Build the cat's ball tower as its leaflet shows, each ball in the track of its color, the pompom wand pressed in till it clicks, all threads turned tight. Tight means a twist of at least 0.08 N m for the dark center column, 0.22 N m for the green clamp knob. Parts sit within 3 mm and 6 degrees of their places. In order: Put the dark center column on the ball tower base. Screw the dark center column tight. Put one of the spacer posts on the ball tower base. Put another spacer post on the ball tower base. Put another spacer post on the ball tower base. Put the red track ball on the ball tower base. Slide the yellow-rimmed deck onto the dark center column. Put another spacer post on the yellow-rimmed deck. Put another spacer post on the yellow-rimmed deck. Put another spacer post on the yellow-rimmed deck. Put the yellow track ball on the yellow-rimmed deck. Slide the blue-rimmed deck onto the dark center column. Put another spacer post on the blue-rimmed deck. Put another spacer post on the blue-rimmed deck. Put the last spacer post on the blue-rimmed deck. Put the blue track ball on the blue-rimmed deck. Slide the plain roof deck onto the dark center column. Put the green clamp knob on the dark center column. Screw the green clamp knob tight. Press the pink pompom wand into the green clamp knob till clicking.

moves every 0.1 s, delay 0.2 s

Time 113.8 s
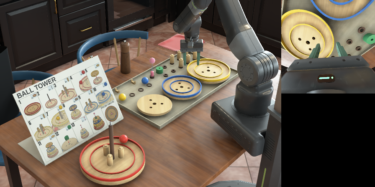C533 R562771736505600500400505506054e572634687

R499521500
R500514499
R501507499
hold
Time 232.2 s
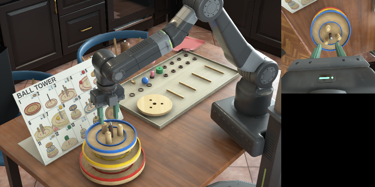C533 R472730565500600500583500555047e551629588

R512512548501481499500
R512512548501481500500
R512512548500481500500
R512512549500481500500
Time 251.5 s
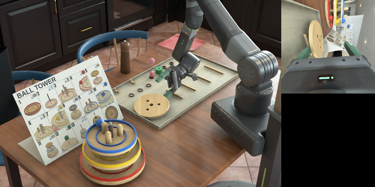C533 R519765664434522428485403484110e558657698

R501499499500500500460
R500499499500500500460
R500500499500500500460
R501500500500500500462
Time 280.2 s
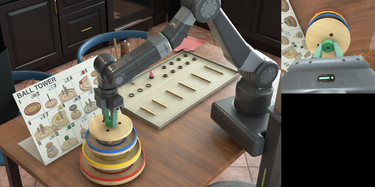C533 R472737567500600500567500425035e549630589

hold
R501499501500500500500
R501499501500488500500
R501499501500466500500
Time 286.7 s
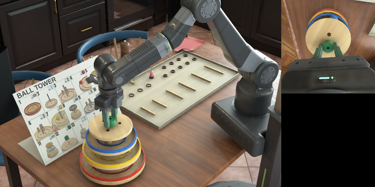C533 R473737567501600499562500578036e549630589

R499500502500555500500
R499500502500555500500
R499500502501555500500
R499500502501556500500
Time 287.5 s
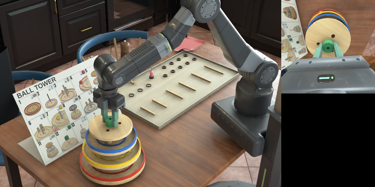C533 R472737567500600500575500433036e549630589

hold
R500499502500499500510
R500499502500499500508
hold
hold
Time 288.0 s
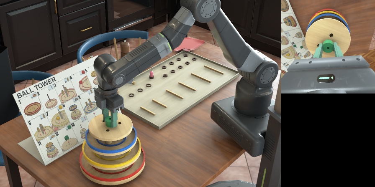C533 R472737567500600500567500426036e549630589

R501500501500496500500
R501500501500477500500
R501500501500457500500
R501499501500447500500
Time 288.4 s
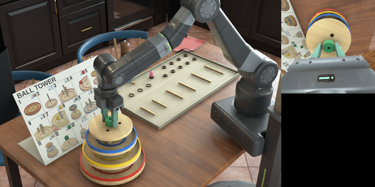C533 R472737568500600500569500427044e549630589

R501499500500445500500
R501499500500444500500
R501500501500445500500
R500500501500445500500
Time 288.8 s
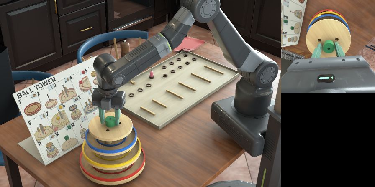C533 R472737568500600500600500490044e549630589

R500499501499445500500
R501499501499445500500
R501499501500445500500
R501499500500444500500
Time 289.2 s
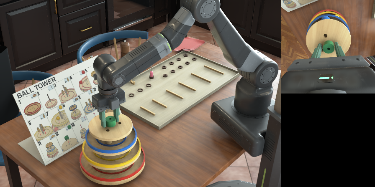C533 R472737568500600500575500567044e549631589

R501500500500444500500
R501500501500445500500
R501499501500445500500
R500499501500445500500
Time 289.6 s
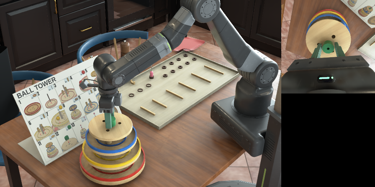C533 R472737567500600500501500600044e549630589

R500499501500445501500
R501500501500445500500
R501499501500445500500
R501499501500445500500
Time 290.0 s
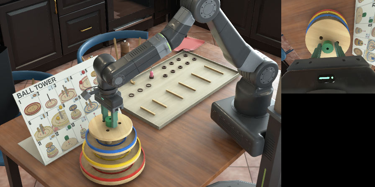C533 R472737568500600500428500569044e549630589

R501499501500445500500
R501500501500445500500
R500500500499444500500
R500499501499444500500
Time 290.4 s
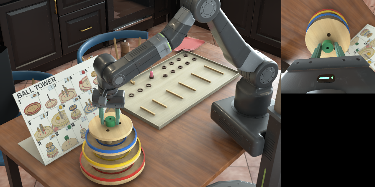C533 R472737568500600500400500495044e549630589

R501499501500445500500
R501499501500445501500
R501500500500445501500
R501499501500445500500
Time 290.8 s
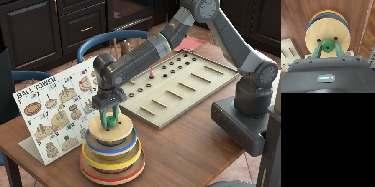C533 R472737568501600500436500423044e549631589

R501499501500449500500
R500499501500468500500
R501500501500488500500
R501500501
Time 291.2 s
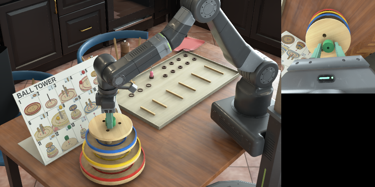C533 R472737568500600500511500401044e549630589

hold
R500499501500500500460
R501499501500500500460
R501499500500500500460
hold
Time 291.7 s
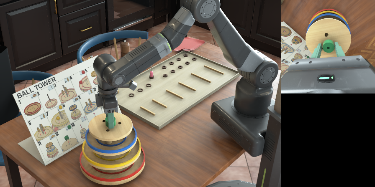C533 R472737568500600500522500402044e549631589

R500499502499500500490
R500499502499500500490
R500499501500504500490
R500499501500523500500
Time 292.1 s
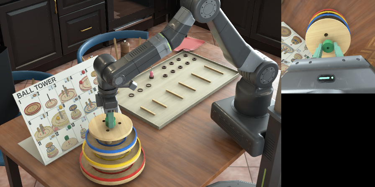C533 R472737567501600500522500402037e549630589

R500499501500544500500
R500499501500553500500
R500499501500555500500
R500499501500555500500
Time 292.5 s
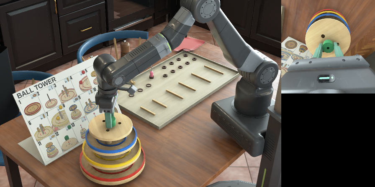C533 R472737567501600500478500402037e549631589

R500499501500555500500
R500499501500555500500
R500499501500555500500
R500500501500556500500
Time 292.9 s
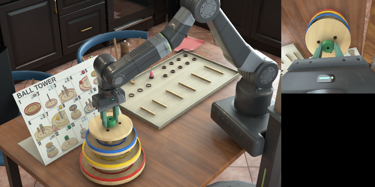C533 R472737568501600500414500449037e549631589

R500500500500556500500
R499500500500555500500
R499500501500555500500
R499500501500555500500
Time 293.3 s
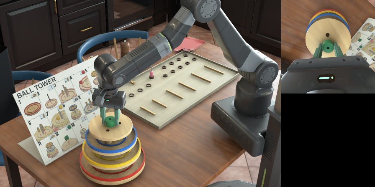C533 R472737568500600500404501529037e549630589

R499500501500555500500
R499500501500555500500
R499500501500556500500
R498500501500556500500
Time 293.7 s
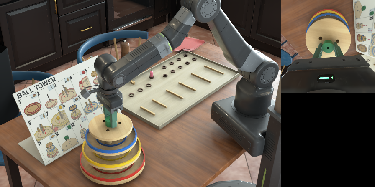C533 R473737568500600500455500589037e549630589

R498500501500555500500
R498500501500555500500
R498500502500555500500
R499500502500555500500
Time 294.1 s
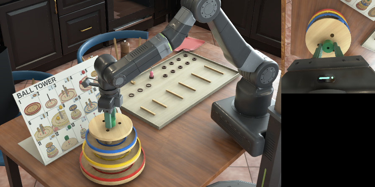C533 R473737567500600500535500594037e549630589

R499500502500556500500
R499500502500556500500
R499500502500555500500
R499500502500555500500
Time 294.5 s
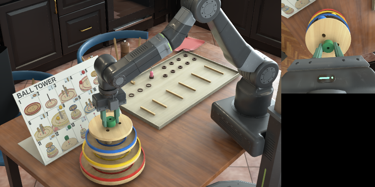C533 R472737567500600500593500537037e549630589

R499500502500555500500
R499500502500555500500
R500500502500552500500
R500500502500533500500
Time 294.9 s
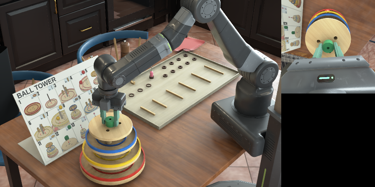C533 R472737567500600500591500458037e549631589

R500500502500512500500
hold
hold
R500500502500500500510
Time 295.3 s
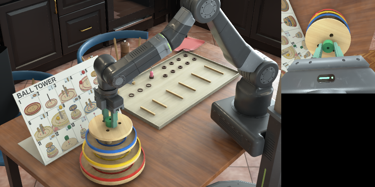C533 R472737567500600500567500426037e549631589

R500500502500499500507
hold
hold
R501499501500496500500
R501499501500478500500
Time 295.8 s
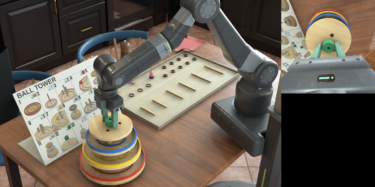C533 R472738568500600500567500426044e549631589

R501499501500459500500
R501500501500449500500
R501500500499447500500
R501499500499447500500
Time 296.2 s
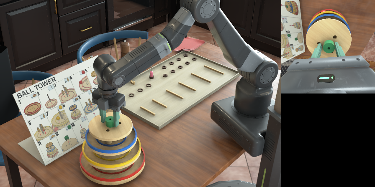C533 R472737568500600500591500459044e549631589

R501499501500448500500
R501499501500448500500
R501500501500447500500
R500499501500447500500
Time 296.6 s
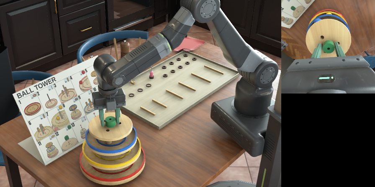C533 R472737568500600500594500535044e549631589

R500499501500447500500
R501499501500447500500
R501500501500448500500
R501500501500448500500
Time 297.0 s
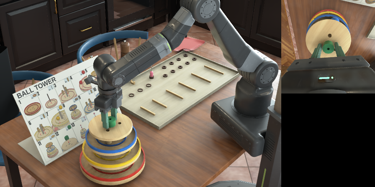C533 R472737568500600500541500591044e549631589

R501499500500447500500
R501499501500447500500
R501499501500447500500
R500500501500448500500
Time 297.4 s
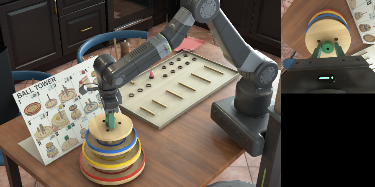C533 R472737567500600500464500593044e549631589

R500499501500448500500
R501499501500447500500
R501499501499447500500
R501500500499447500500
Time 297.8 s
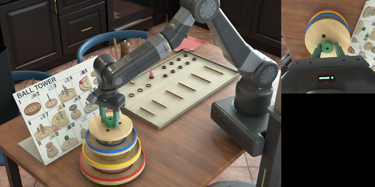C533 R472737568500600500409500541044e549631589

R500500501500447500500
R501499501500447500500
R501499501500451500500
R501499501500470501500
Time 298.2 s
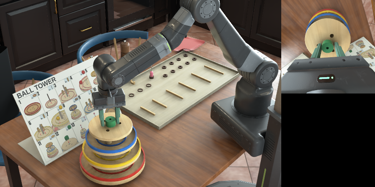C533 R472738568501600500407501464044e548631589

R501500500500489501500
hold
hold
R500499501500500500460
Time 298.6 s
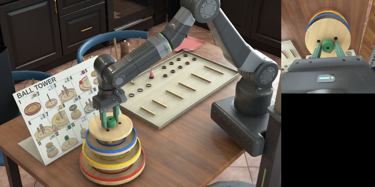C533 R472737568500600500426500432044e549630589

R500499501500500500460
R501499501500500500460
hold
R500499500500500500490
R500499501500500500490
R500499501499504500490
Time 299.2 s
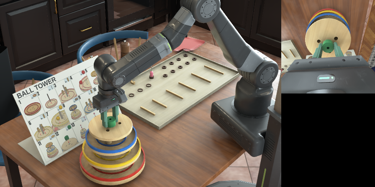C533 R472737568500600500426500432037e549631589

R500499500500523500500
R500499500500543500500
R500499500500552500500
R500499500500554500500
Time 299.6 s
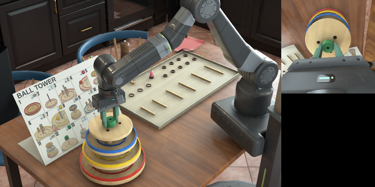C533 R472737568500600500413500451037e549631589

R500499500500554500500
R499499500500554500500
R499499500500555500500
R499499500500555500500
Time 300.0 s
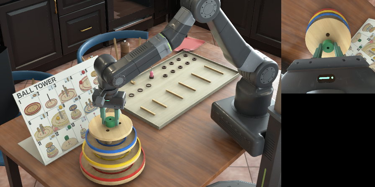C533 R472737568501600500404500527037e549631589

R499499500500555500500
R498499500500554500500
R498499501500554501500
R498499501500555501500
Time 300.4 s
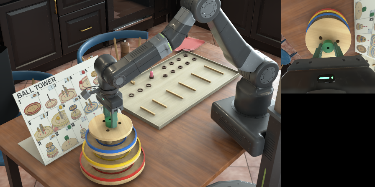C533 R473737568501600500453500588037e549631589

R498499501500555501500
R498499502500555501500
R498499502500555500500
R498499502500555500500
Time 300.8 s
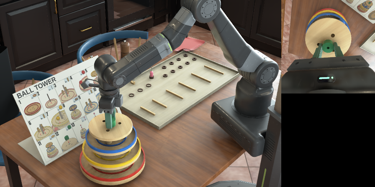C533 R473738567501600500529500596037e549631589

R498499503500555500500
R498499503500556500500
R498499503501556500500
R499499503501552500500
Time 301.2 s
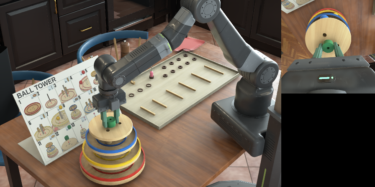C533 R473738567501600499589500546037e549631589

R499499502501533500500
R499499500500513500500
hold
hold
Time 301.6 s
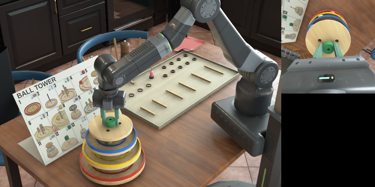C533 R472738568501600500599499489036e549631589

R498499499500517501500
R498499499500531501500
R498499500500524500490
hold
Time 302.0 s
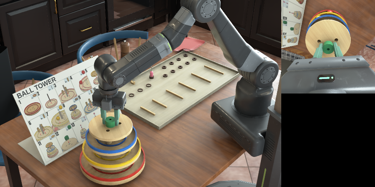C533 R473738568500600500596500473035e549631589

hold
hold
hold
R498499499499502501500
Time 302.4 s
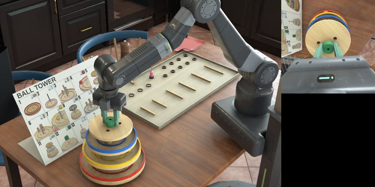C533 R473738568501600501592499461034e549631589

hold
hold
hold
R498499500499502500512
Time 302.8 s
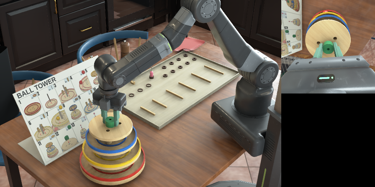C533 R473738568501600500592500460034e549631589

hold
hold
hold
hold
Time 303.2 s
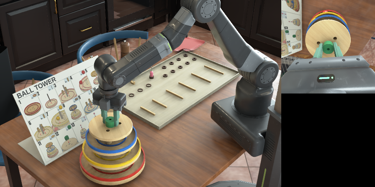C533 R473738568501600500592499460034e549631589

R500499500500501500500
R501497501
R502487501
R502475503
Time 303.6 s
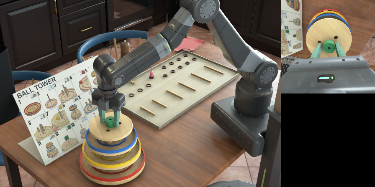C533 R472737568500600500591500459046e548631589

R505474515502501499497
R509482530504502497500
R511494543505503497500
R513503551505503497500
